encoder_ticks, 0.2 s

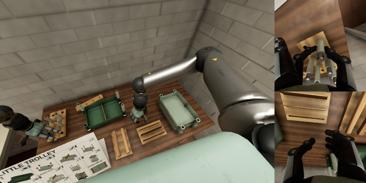R joints 84 29 -113 113 -68 -15 67, 411 -118 161, 1 0 -100, -26 97 0, 27, tips 0 -23 145, 23 22 147, 0 22 147, -23 21 146. L joints 82 57 -124 71 -49 8 -5, 505 511 88, 1 0 -100, 41 91 0, 14, tips 0 18 144, 23 -97 134, 0 -14 146, -23 -100 132. Torso joints 811. Base. Camera 128 -19 831, 59 -17 -79, -28 -96 0
3002,2381,767,3333,1276,1873,2809,27,0,-23,145,23,22,147,0,22,147,-23,21,146,2977,2696,634,2855,1494,2137,1986,14,0,18,144,23,-97,134,0,-14,146,-23,-100,132,811,0,0,2048

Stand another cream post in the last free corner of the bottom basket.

3002,2382,767,3333,1276,1872,2810,27,0,-23,145,23,21,146,0,21,146,-23,22,146,2987,2702,636,2866,1484,2133,1987,1,0,-22,117,23,-92,138,0,39,97,-23,-94,137,811,0,0,2048
